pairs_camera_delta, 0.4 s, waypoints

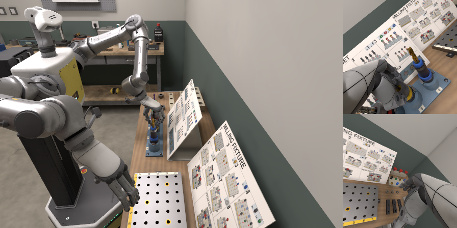R -145 192 511, -1 84 55, 86 28 -42, 104, tips 9 -10 133, 25 112 135, 7 113 135, -11 113 131. L -94 44 1049, -1 84 55, -99 -8 11, 33, tips 15 -26 134, 25 -74 135, 6 -76 135, -11 -70 131. Base. Camera 735, 0 -84 -55

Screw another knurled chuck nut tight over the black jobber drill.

R: position x=+0 y=+0 z=+0 rotation rx=-0.1 ry=+0.0 rz=+0.0 | L: position x=+0 y=-2 z=+1 rotation rx=-0.3 ry=+26.1 rz=+17.1 grip=-18 thumb thumb_x=+1 thumb_y=-29 thumb_z=-9 index index_x=-1 index_y=+16 index_z=-4 middle middle_x=+0 middle_y=+12 middle_z=-4 ring ring_x=+0 ring_y=+0 ring_z=+0 | base forward=+0 left=+0 turn_left=+0.0
